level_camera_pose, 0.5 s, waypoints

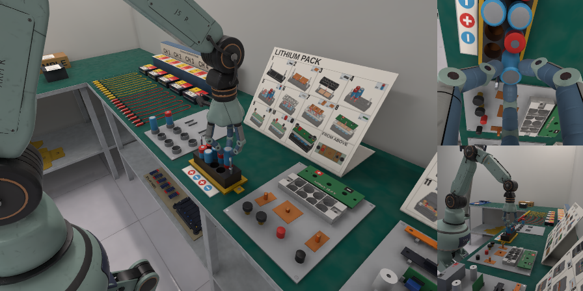R 4 391 552, 1 100 -1, 96 -1 28, 21, tips 0 -18 147, 16 10 147, -17 10 147. Base. Camera 490, -3 57 82, 100 5 0
R501598388501600499596499528021t500500500i500500500m500500500 B500500500

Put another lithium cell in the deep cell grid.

R501604388501600499596499528007t500506497i492494495m508496497
